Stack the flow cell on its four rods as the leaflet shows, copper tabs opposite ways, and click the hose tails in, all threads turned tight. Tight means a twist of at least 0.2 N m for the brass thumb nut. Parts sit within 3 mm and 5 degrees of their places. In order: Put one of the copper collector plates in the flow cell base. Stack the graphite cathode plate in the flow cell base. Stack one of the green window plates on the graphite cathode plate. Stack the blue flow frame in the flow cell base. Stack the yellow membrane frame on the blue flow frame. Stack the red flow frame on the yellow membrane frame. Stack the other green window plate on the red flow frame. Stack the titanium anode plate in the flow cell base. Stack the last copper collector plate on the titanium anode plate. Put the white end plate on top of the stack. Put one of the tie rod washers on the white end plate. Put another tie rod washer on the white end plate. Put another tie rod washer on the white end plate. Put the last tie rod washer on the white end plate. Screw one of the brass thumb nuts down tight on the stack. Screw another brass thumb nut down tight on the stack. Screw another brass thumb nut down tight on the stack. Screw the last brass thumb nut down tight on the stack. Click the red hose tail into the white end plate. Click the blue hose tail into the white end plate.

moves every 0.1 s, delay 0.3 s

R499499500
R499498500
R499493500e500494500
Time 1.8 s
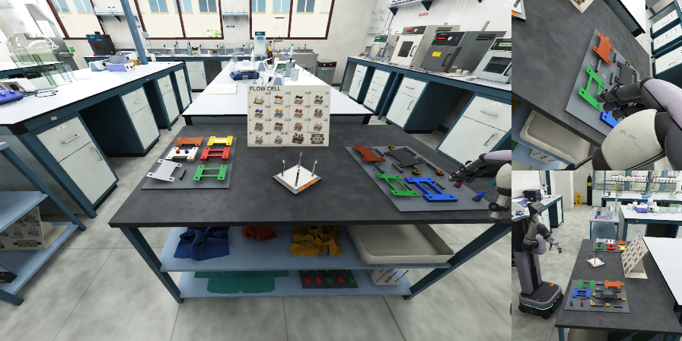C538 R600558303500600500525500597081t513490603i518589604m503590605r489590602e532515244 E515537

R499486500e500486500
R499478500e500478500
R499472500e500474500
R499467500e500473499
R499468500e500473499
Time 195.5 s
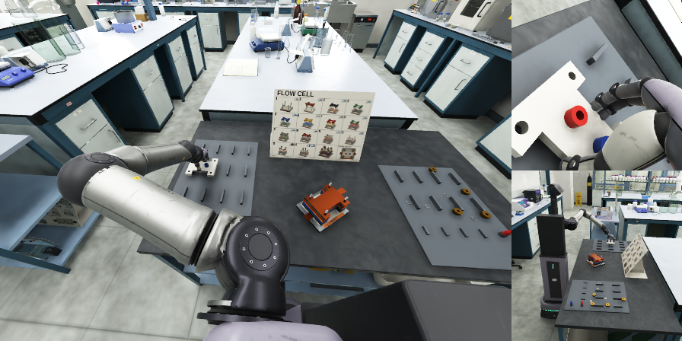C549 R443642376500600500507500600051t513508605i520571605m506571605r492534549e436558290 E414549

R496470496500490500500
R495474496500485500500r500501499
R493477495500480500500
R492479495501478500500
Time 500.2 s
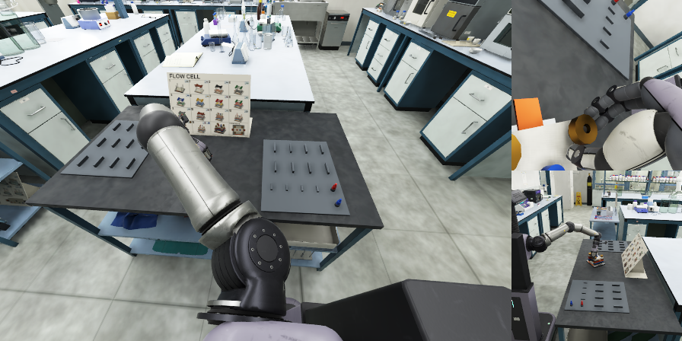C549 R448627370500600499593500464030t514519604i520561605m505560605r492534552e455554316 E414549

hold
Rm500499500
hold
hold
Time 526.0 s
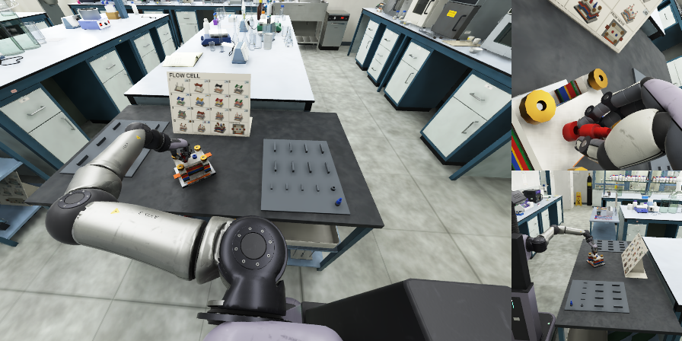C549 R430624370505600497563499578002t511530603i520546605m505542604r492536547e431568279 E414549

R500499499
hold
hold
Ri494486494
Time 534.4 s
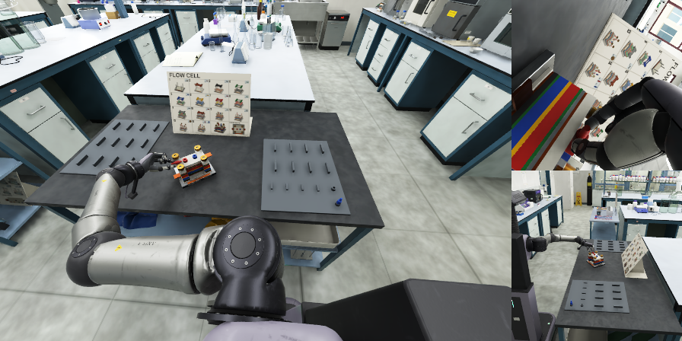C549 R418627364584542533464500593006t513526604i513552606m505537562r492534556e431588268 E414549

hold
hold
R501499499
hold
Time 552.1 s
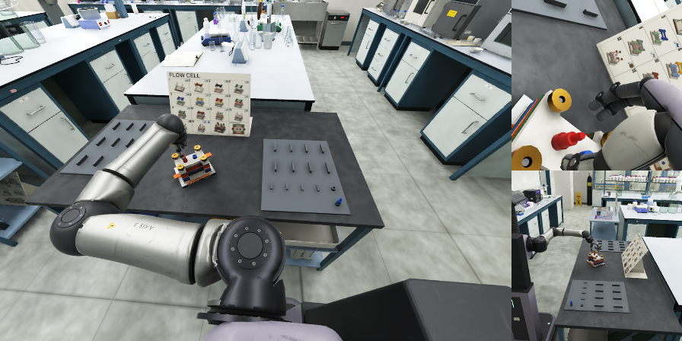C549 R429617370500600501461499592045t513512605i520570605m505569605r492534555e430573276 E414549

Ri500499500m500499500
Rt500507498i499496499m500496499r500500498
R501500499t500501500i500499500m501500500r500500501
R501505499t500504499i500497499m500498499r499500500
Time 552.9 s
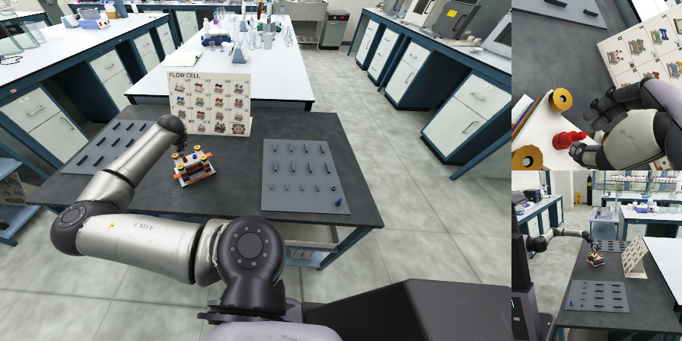C549 R429618370500600501461499592022t513523604i520557605m505557605r491534555e430573276 E414549

R501509499t500498500i500499500
hold
hold
hold
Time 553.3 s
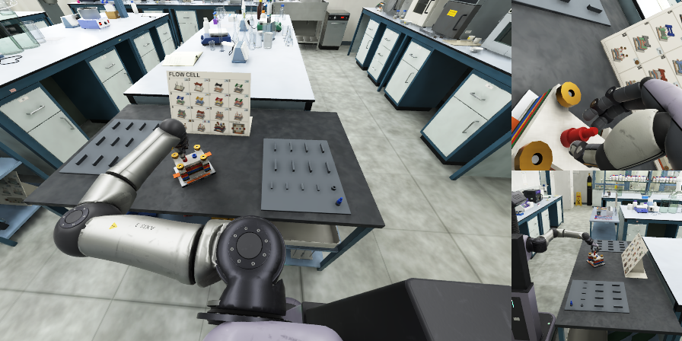C549 R429621370500600501461499592021t513524604i520558605m505557605r492534555e430575276 E414549

Rt500504500i500496500m500496500
hold
Ri500496500
Rt500503500i500496500m500496500
Rt500503500i500496500m500496500
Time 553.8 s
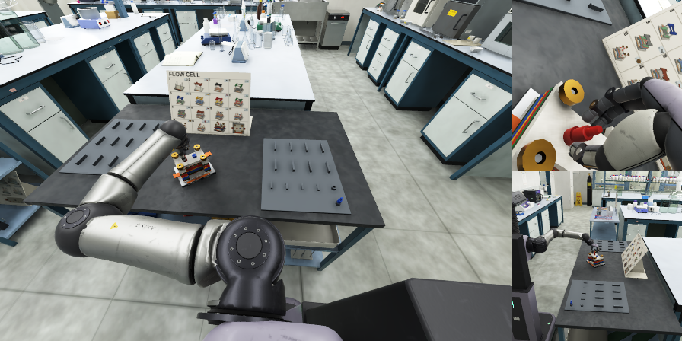C549 R430622370500600501461499592019t513523604i520555605m505555605r492534555e430575276 E414549

Ri500496500
Rt500503500i500495500m500496500
Rt500499500i500499500m500496500
Ri500501500m500496500
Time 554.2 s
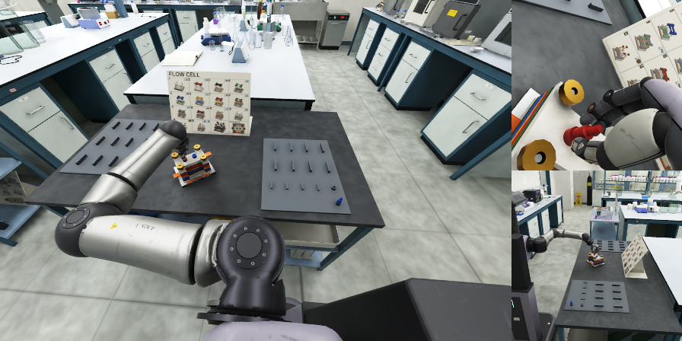C549 R430622370500600501461499592011t513527604i520551605m505550605r492534555e430575276 E414549

Rt500503499i499498499m500500499
Rt500508498i499495499m500499499r500500499
Rr500500497
Rt500508498m500498499
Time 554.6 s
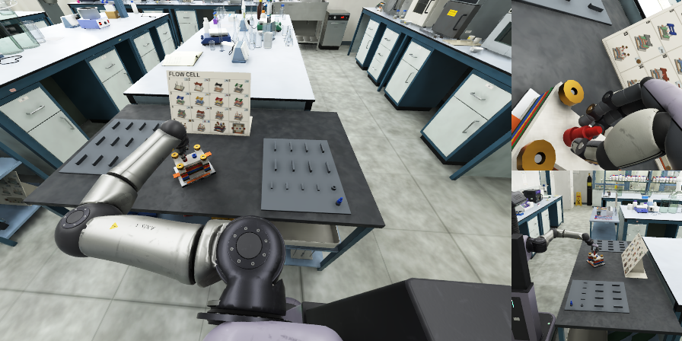C549 R429621370500600501461499592010t513526604i520550606m505547605r492534555e430575276 E414549

Rm500497498
Rt501507498r500500498
Rm500497499r500500498
Ri499495498r500500498
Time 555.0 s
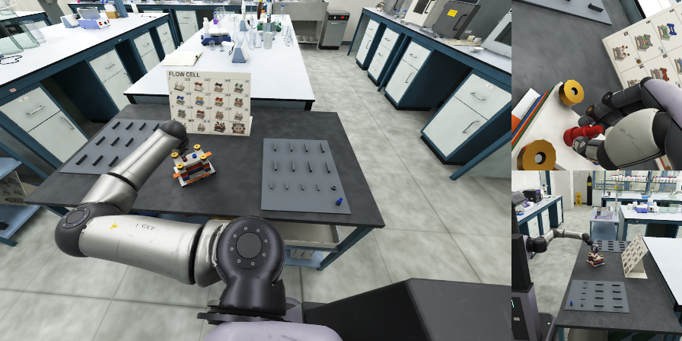C549 R429621370500600501461499592008t512528604i520549606m505548605r492534553e430575276 E414549

Rr500500498
Rt502509498m500496499r500500498
R500501499t502514495i499493497m499494497r500501498
R500502499t502515495i498492497m499493497
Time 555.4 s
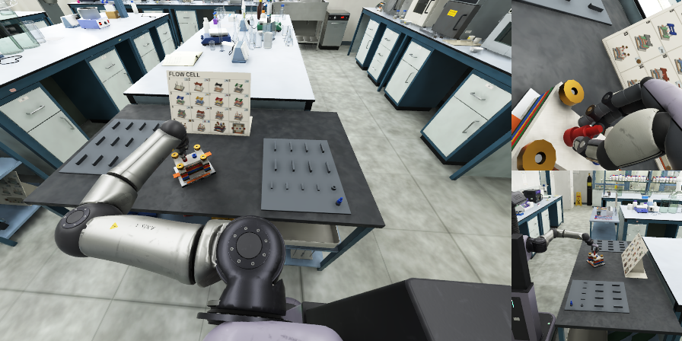C549 R429621370500600501461499592007t512528604i520548606m505548605r492534550e430575276 E414549

R500504499t502516494i498491496m499493496r500501499
R500505499t503517494i498490497m500493497r500501499
R500507499t503519493i498489496m500492496
R500508499t503520492
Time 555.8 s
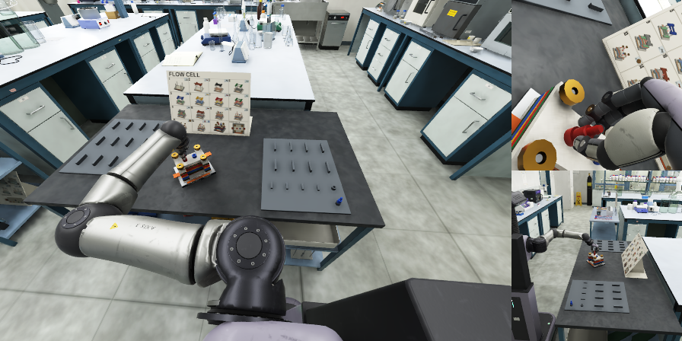C549 R429622370500600501461499592006t513529604i520548605m505547605r492535548e430576276 E414549

R500510499r500501499
R500512499
R500510499
R500507499498500499500
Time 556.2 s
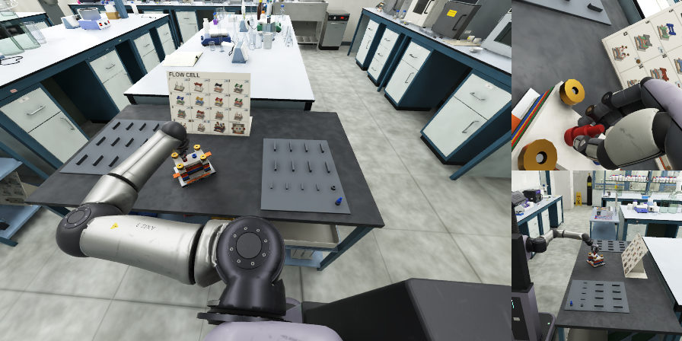C549 R429622371499600501461498592005t513529604i520547605m505547604r492535548e430576277 E414549

R500505500
R500504500
hold
hold
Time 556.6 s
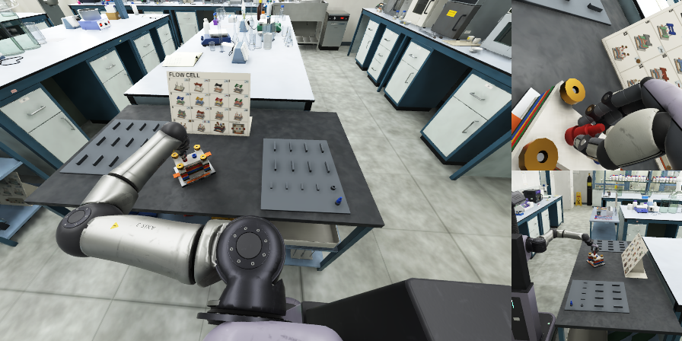C549 R429622371499600501461499592005t513530604i520548605m505547604r492536547e430576277 E414549

hold
R500505499t502521491i497488495m499490495
R500506499t503522491
R500507499
R500509500
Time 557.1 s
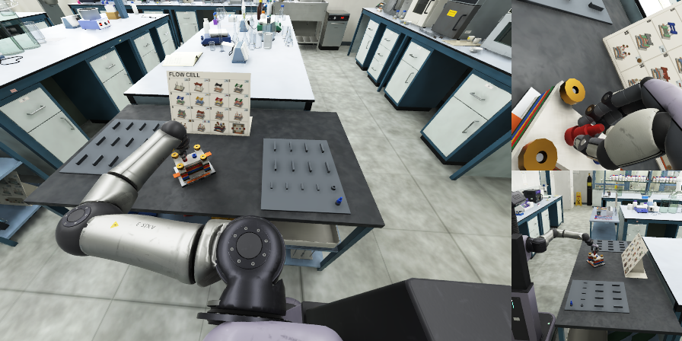C549 R429622371500600500461499592005t513530604i520548605m505547604r492536547e430575277 E414549

hold
R500510500
R500511500
R500512500
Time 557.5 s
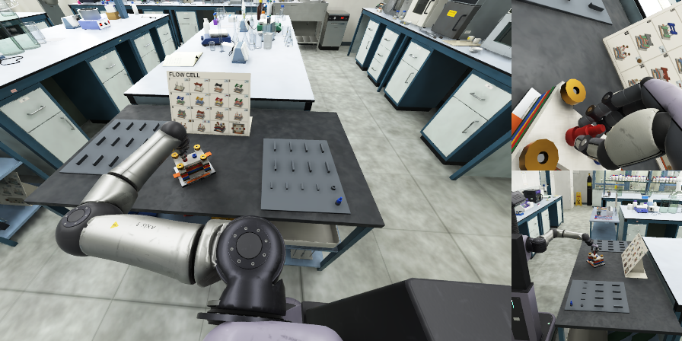C549 R429622371500600501461499592004t512530604i520548605m503546604r492536547e430575277 E414549

R500513500
R500514500
hold
R500514500
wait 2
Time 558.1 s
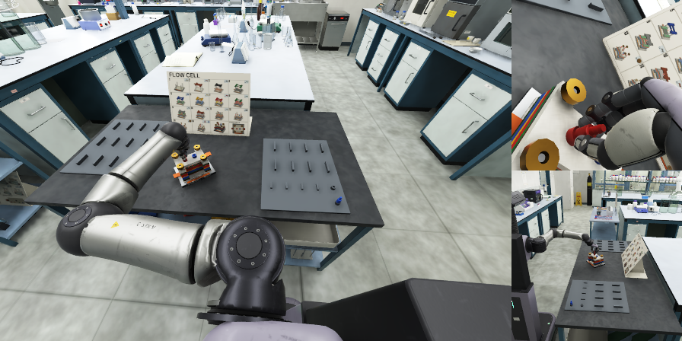C549 R429623371499600501461499592004t512530604i520548605m503546604r492536547e430576278 E414549

R500514500
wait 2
R500516500
R500518500
R500516500
R500512501e500507499
R500509501
R500508501
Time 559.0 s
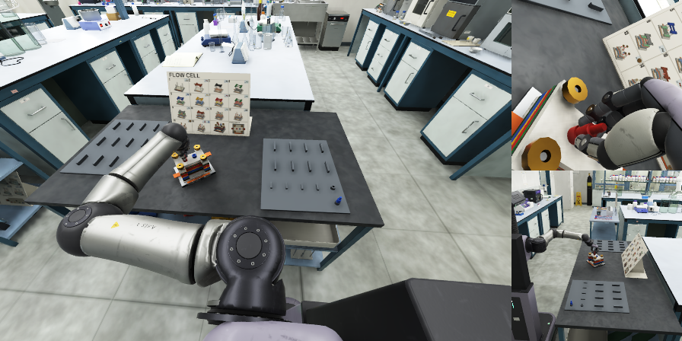C549 R429623372499600501461498592004t512531603i520548605m503545603r492536547e429576278 E414549

R500507500
R500507500
hold
hold
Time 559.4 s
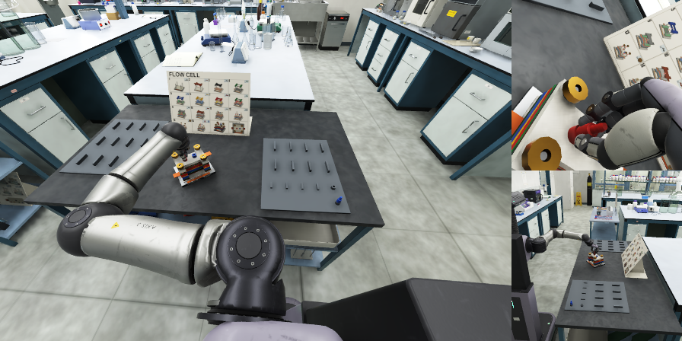C549 R429623371499600501461499592004t513531603i520549605m503545603r492536547e430576278 E414549

R500507500
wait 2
R500505500
R500503500
R500502500
R500500500
R500500500
R500499500
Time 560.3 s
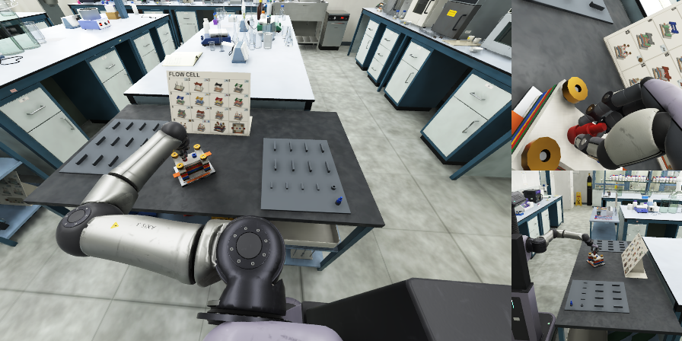C549 R429623371500600500461499592004t513531603i520549605m503545604r492536547e430576277 E414549

hold
hold
hold
R500498500
hold
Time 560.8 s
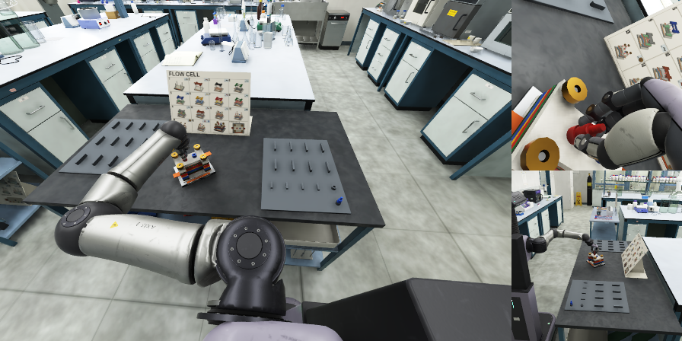C549 R430622370500600500461500592004t513531604i520549606m503545604r492536547e430575277 E414549

R500497500
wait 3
R500497500
R500496500
R500495500
hold
R500495500
hold
hold
Rt501511496i499493498m501496498
Rt500500499i500499500m500499500
Rt500498500i500502500m500502500
Rt500498500i499503500m499503500
Rt500498500i500504500m499504500
Rt500494500i500508500m500509500r500499502
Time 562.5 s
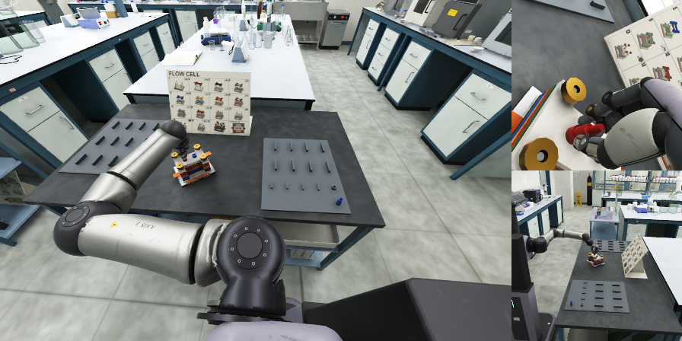C549 R430622370500600499461501592005t513530604i521549606m504545604r492536547e430575276 E414549

Rt500493500r500498505
Rt500495500i500504499m502507500r500498506
Rm502504501r500498505
Rr500499504
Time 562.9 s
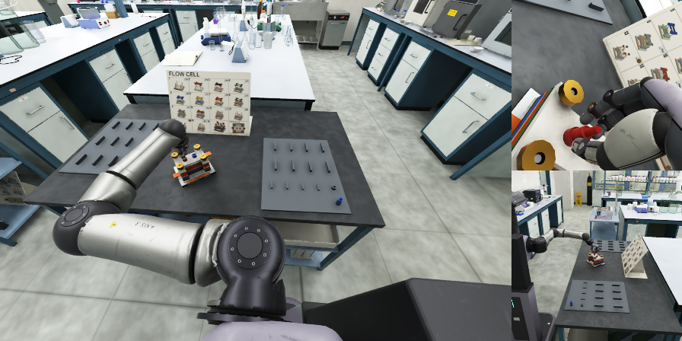C549 R429621370500600500461500592013t513526604i520553606m503550604r492536547e430574277 E414549

Rr500500503
hold
hold
R503483500
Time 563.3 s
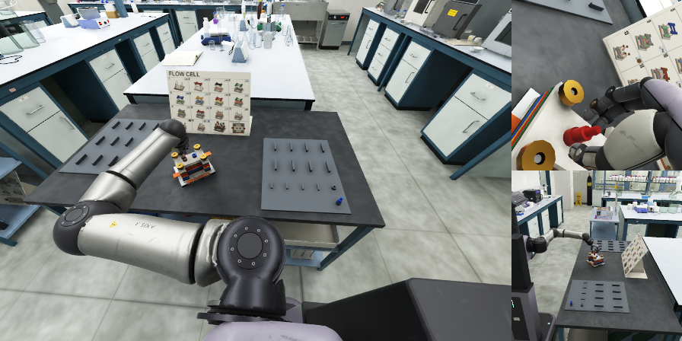C549 R429621370500600500461500592024t512521604i520557605m505557605r492533553e430574277 E414549

R509470501500502500500
R526467505501509500500
R544477508500516500500
R558487511500522500500e503494515
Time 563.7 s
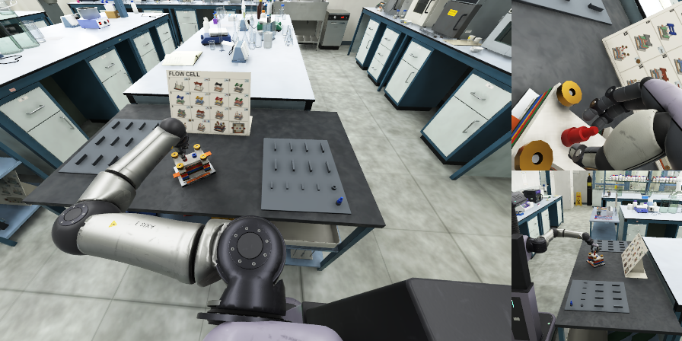C549 R430619371500600500461500592024t512521604i520557605m505557605r492534555e430574277 E414549

R566494511500524500500e504498519
R569497509500525500500e505500521
R570500506500525500500e506501522
R571501504500524500500e506503522
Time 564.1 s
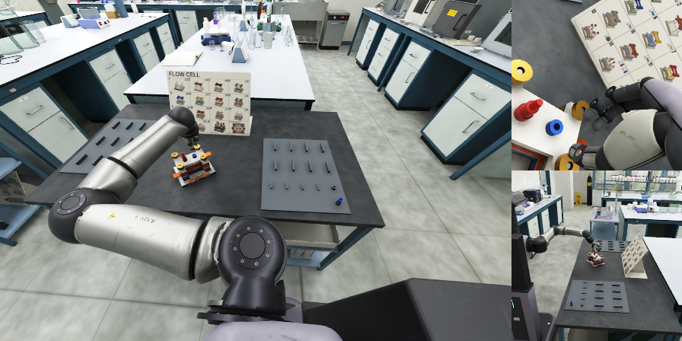C549 R444612374500600500479500598024t512521604i520557605m505557605r492534555e431569279 E414549

R571502501501524500500e508503524
R571504498501524500500e509505525
R570505495500525500500e510504525
R570506492500525500500e513504528
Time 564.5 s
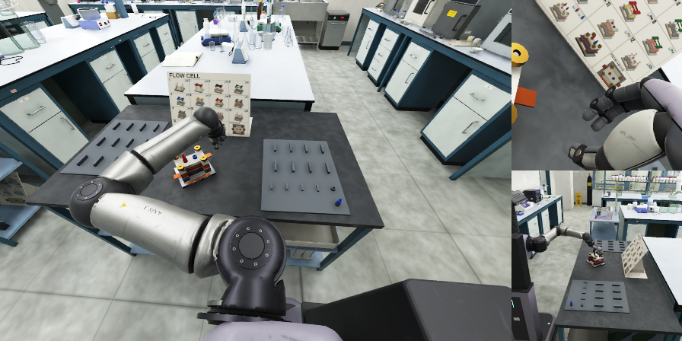C549 R467613376500600500507500600024t512521604i520557605m505557605r492534555e433570287 E414549

R569506490500525499500e514505528
R569506487500524499500e515504527
R568506485500524499500e518503529
R567506482500524500500e520504530
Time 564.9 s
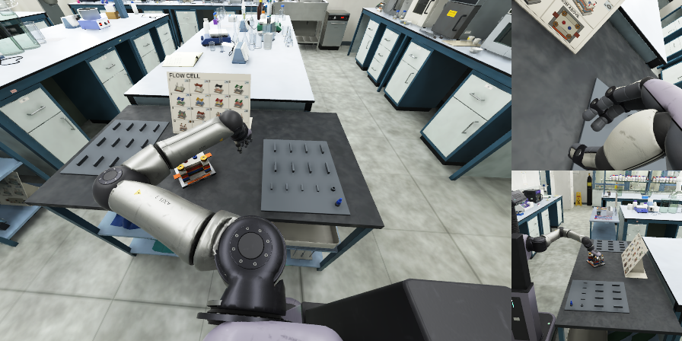C549 R491616375499600500535500594024t512521604i520557605m505557605r492534555e436572295 E414549

R567505480500525500500e520504529
R566506477500525500500e522504529
R564507474500525500500e525504529
R562506472500524500500e526504528
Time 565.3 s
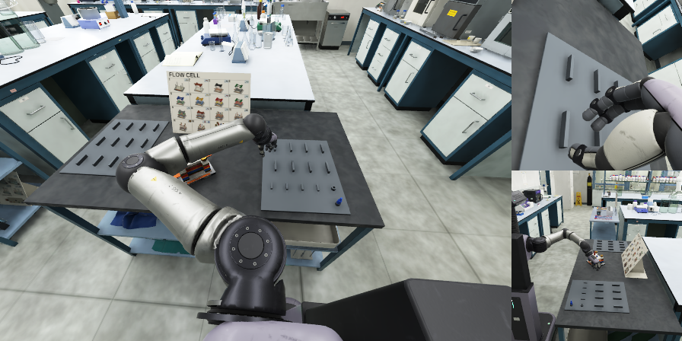C549 R514617370499600500560500580024t512521604i520557605m505557605r492534555e441572304 E414549

R561506470500524499500
R559506468500524499500
R558506466500525499500
R555506464500525500500
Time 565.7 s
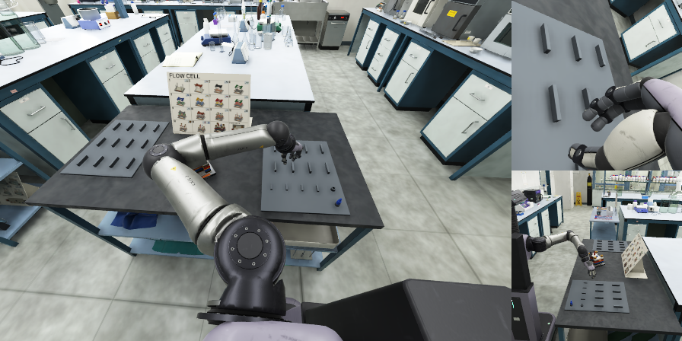C549 R535620362499600500580501560024t512521604i520557605m505557605r492534555e449574314 E414549

R554506463500524500500
R551506461500524500500
R549506460500524500500
R547507459500525499500
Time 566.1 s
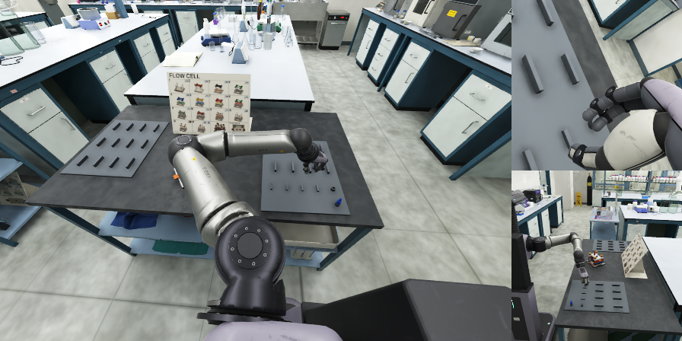C549 R554623351499600500594500535024t512521604i520557605m505557605r492534555e460574323 E414549

R543509460500524499500
R532515467500518499500
R521519477500512500500
R510516487
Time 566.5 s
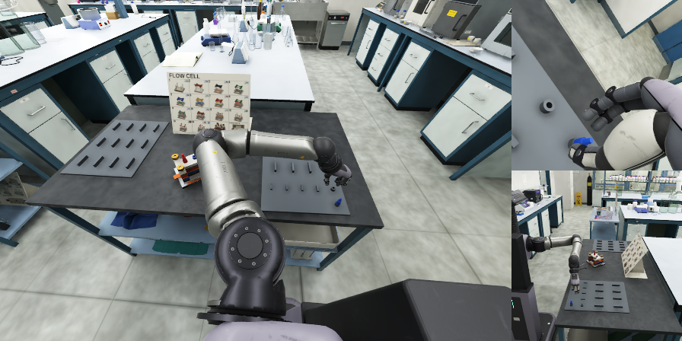C549 R571625338499600501600501507024t512521604i520557605m505557605r492534555e472575330 E414549

hold
hold
hold
hold
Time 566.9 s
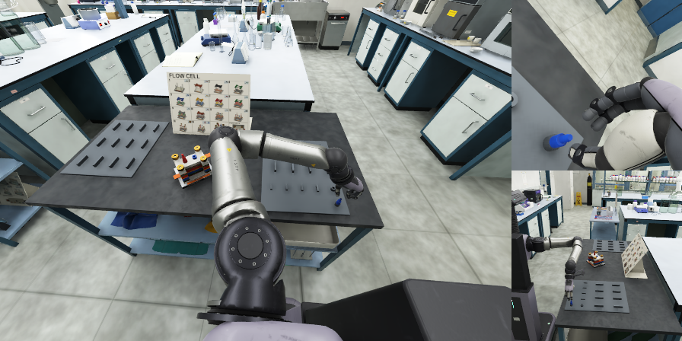C549 R578631331499600500600501493024t512521604i520557605m505557605r492534555e481575333 E414549

hold
hold
R499499500
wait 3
R499508500
R498515500
R498520500
R499519500
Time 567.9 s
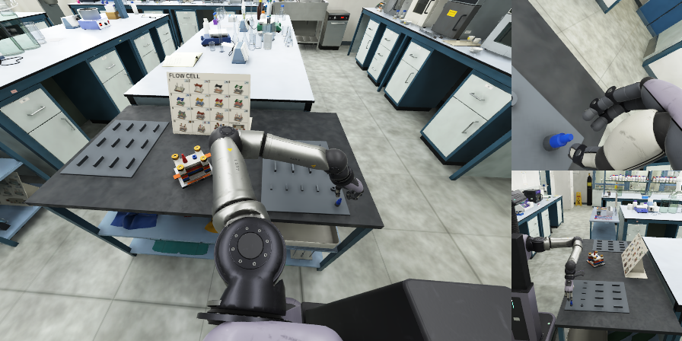C549 R578631331500600500600500493024t512521604i520557605m505557605r492534555e482575333 E414549

R499518500
R499516500
R499511499
hold
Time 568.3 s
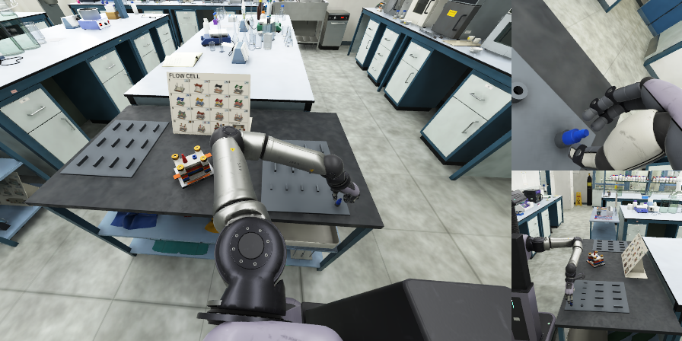C549 R578638331499600500600501493024t512521604i520557605m505557605r492534555e483575333 E414549

hold
R499500499
hold
hold
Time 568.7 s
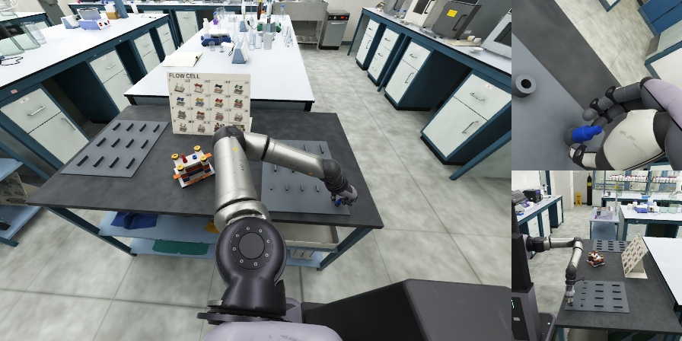C549 R578641331499600500600501493024t512521604i520557605m505557605r492534555e484575333 E414549

Rt500504500i500496500m500495500
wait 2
Rt500503500i500496500m500495500
Rt500503500i500496500m500495500
Ri500496500m500495500
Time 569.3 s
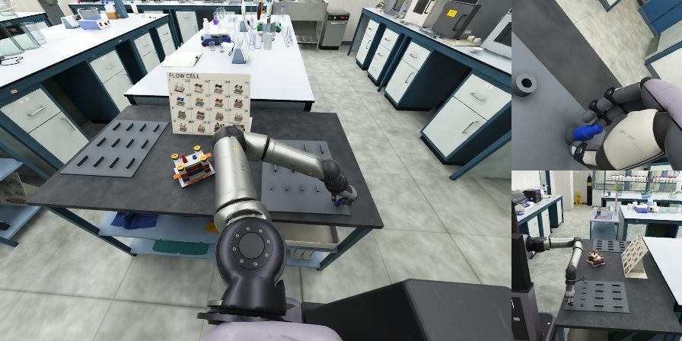C549 R578642331499600500600501493018t513524604i520554605m505553605r492534555e484575333 E414549

Rt500503500i500496500m500495500
Rt500503500i500496500m500497500
Rt500499500i500496500m500500499
Rt500501500i499500500m500498499
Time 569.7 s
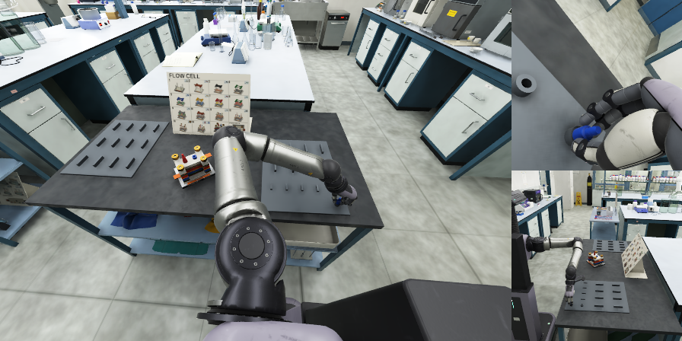C549 R578641331499600500600501493010t513526604i520550605m505548605r492534555e484575333 E414549

Rt501506498i499498499m500496498r500500499
Rt501509498r500500497
Ri499497499
Ri499496499m500495498
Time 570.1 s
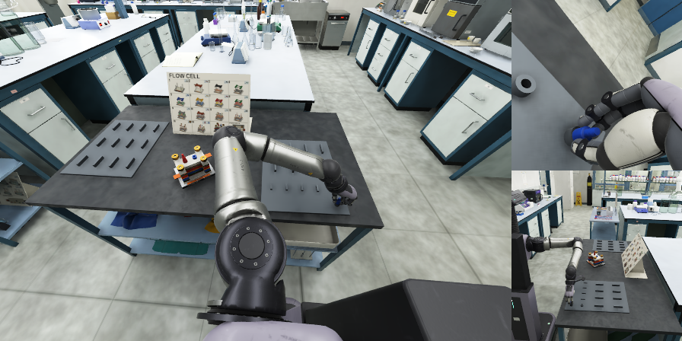C549 R578641331500600500600500493010t513526604i520548605m505548605r492534555e484575333 E414549

Rr500500498
Rt500506498r500500498
Rr500500498
hold
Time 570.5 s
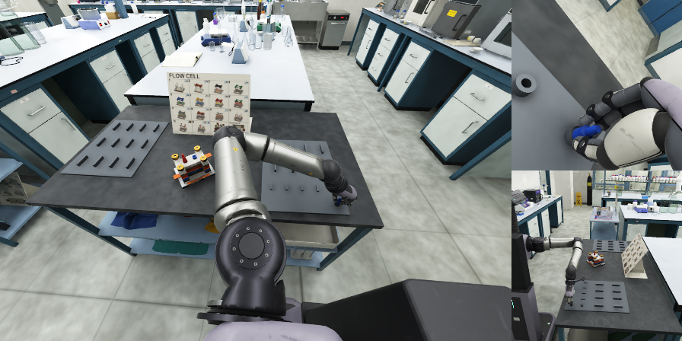C549 R578642331499600500600501493008t513528604i520549605m505547606r492534552e484575334 E414549

R499498500r500500498
R498489501
R494480504500499499500
R483476512500494499500r500501499
R471477522500489500500
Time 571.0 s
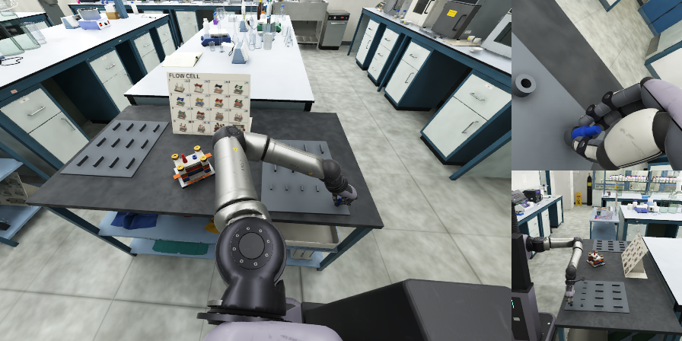C549 R578641331499600500600501493008t513528604i520549605m505547606r492534550e484575334 E414549

R459480531500484500500e460502485
R451481537500481500500e455500482
R446481538500479500500t500507498r500501499e453499478
R443481538500479500500
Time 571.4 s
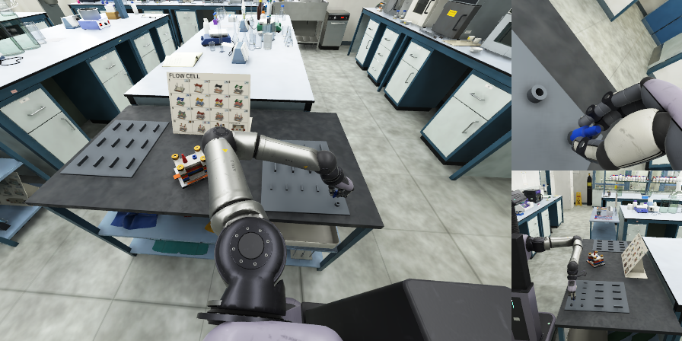C549 R572634336500600500600500501007t513528604i520548605m505547605r492535548e478575332 E414549

R442481536500479500500
R440482534500480500500
R439482532500480500500
R438482530500480501500e468496470
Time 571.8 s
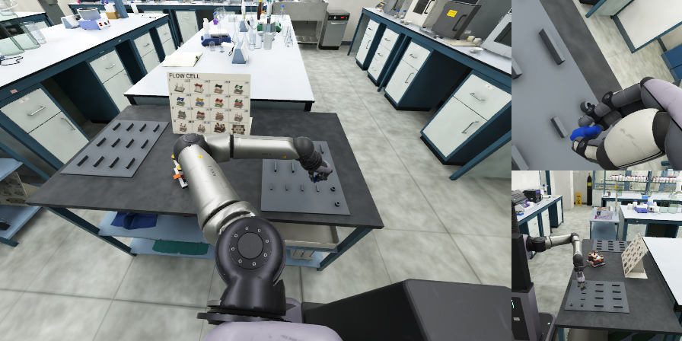C549 R555628349500600500597500524007t513528604i520548605m505547605r492536548e462575325 E414549

R437482529500480501500e470496469
R436482527500480501500e473496469
R435482524500480500500e475496468
R434482522500480500500e478496469
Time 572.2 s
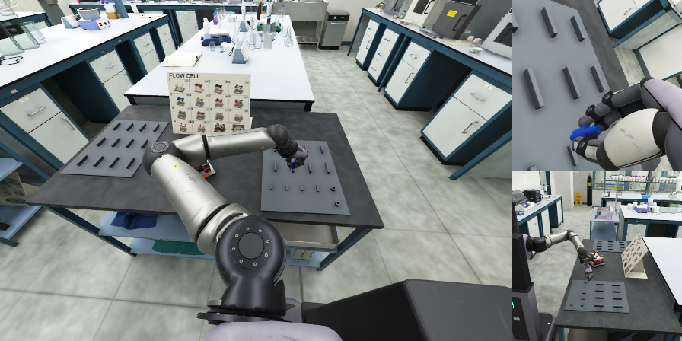C549 R534622360500600500589500546007t513528604i520548605m505547605r492536547e450572315 E414549

R434482520500481500500e480495469
R433483518500481500500e484495472
R433483516501481501500e484495470
R432483513501481501500e488495474
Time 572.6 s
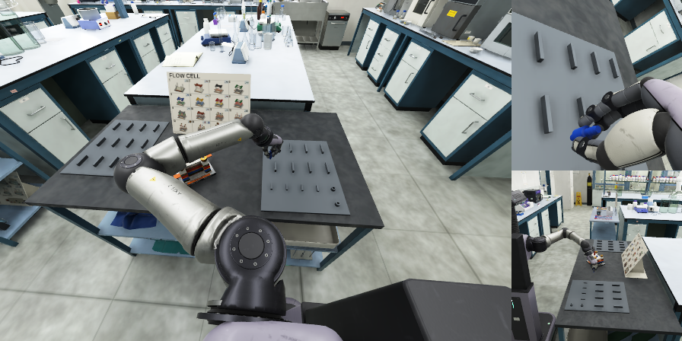C549 R513616369501600500576500565007t513528604i520548605m505547605r492536547e441571304 E414549

R432483511500481501500e489494474
R431484509500480500500e491496477
R431488506500480500500e491496475
R430492504500480500500e492498476
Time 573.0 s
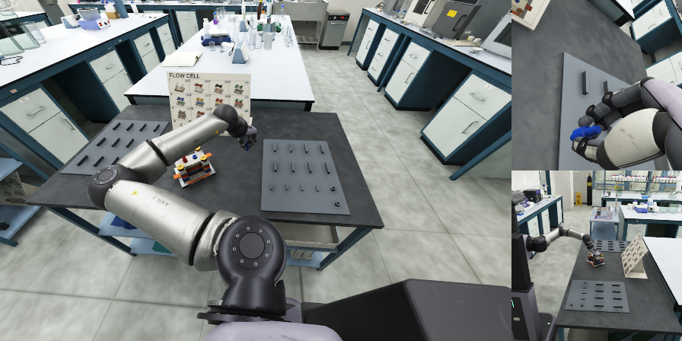C549 R490611374500600500560500580007t513528604i520548605m505547605r492536547e435570294 E414549

R430497501500480500500e494499480
R430501499500480500500e495501482
R433512497500481501500e495507482
R439521496500484501500
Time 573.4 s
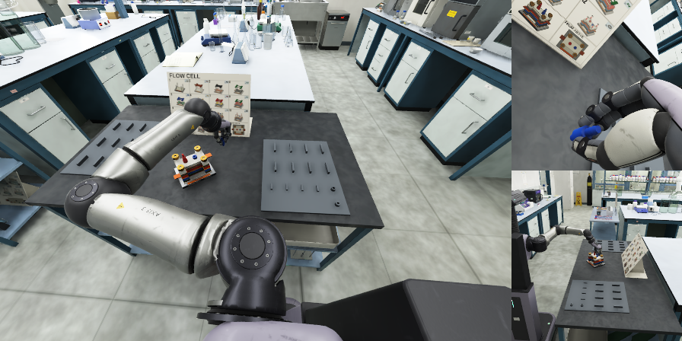C549 R467607377500600500540500592007t513528604i520548605m505547605r492536547e432569286 E414549

R452528496500487501500
R467528496500491500500
R482520497
R493510498
